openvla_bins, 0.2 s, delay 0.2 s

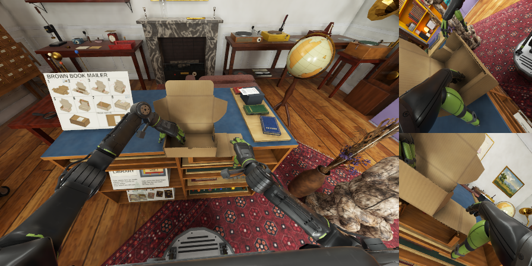R 163 98 634, -5 27 96, -1 -96 27, 96, tips 15 -12 123, 21 106 124, 4 107 125, -13 107 121, -28 104 102. L -144 46 686, -6 62 79, -100 -4 -4, 96, tips 15 12 123, 21 -106 124, 4 -105 126, -13 -107 121, -28 -104 102. Base. Head -4 47. Camera 1392, 0 -68 -73

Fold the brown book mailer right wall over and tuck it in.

140 144 122 156 126 129 255 128 128 128 128 128 128 128 128 128 128 128 128 128 128 128 128 128 128 128 128 128 255 128 128 128 128 128 128 128 127 127 128 128 128 128 128 128 128 128 128 128 128
